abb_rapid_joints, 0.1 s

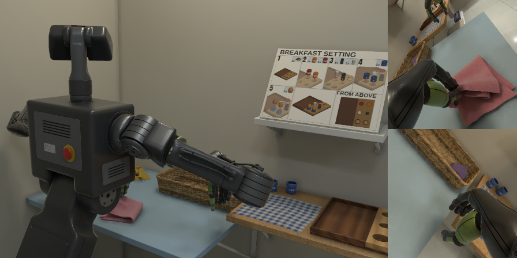R joints 39 66 -59 125 39 -58 46, 422 -233 124, 0 1 -100, 96 28 0, 46, tips 15 17 124, 21 77 126, 4 77 125, -12 77 122, -27 79 109. L joints 49 69 -82 111 107 -32 -58, 366 193 75, 4 -17 -98, -26 95 -18, 0, tips 17 -36 125, 22 -53 126, 7 -51 127, -12 -47 122, -28 -49 110. Torso joints 474. Base. Camera -708 -872 707, 81 53 -23, 55 -83 2
T_ROB_R: MoveAbsJ [38.5,66.4,-59.3,124.8,38.7,-57.8,46.3], vmax, fine, tool0;
T_ROB_R: g_MoveTo 45.6;
T_ROB_R: Set_thumb [15.1,16.6,124.4];
T_ROB_R: Set_index [20.7,77.2,125.6];
T_ROB_R: Set_middle [3.7,77.1,125.0];
T_ROB_R: Set_ring [-12.1,77.0,121.9];
T_ROB_R: Set_little [-27.2,79.3,109.5];
T_ROB_L: MoveAbsJ [49.3,68.8,-81.7,110.5,107.4,-31.7,-58.5], vmax, fine, tool0;
T_ROB_L: g_MoveTo 0.4;
T_ROB_L: Set_thumb [17.4,-36.5,125.4];
T_ROB_L: Set_index [21.7,-52.8,126.2];
T_ROB_L: Set_middle [7.4,-50.9,127.1];
T_ROB_L: Set_ring [-12.5,-46.7,122.0];
T_ROB_L: Set_little [-28.1,-48.5,109.6];
Set_torso [474.5];
Set_base [0.0,0.0,0.0];

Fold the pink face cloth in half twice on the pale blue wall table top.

T_ROB_R: g_MoveTo 46.0;
T_ROB_R: Set_thumb [15.0,16.7,124.4];
T_ROB_R: Set_index [20.6,77.4,124.7];
T_ROB_R: Set_middle [3.7,77.0,125.0];
T_ROB_R: Set_ring [-12.0,76.7,121.7];
T_ROB_R: Set_little [-27.1,79.4,109.4];
T_ROB_L: MoveAbsJ [54.8,66.6,-83.9,113.8,96.1,-34.8,-43.2], vmax, fine, tool0;
T_ROB_L: g_MoveTo 0.0;
T_ROB_L: Set_thumb [20.2,-75.2,104.9];
T_ROB_L: Set_index [18.7,-32.1,116.0];
T_ROB_L: Set_middle [4.8,-37.0,119.4];
T_ROB_L: Set_ring [-12.5,-46.6,122.0];
T_ROB_L: Set_little [-28.0,-48.5,109.7];
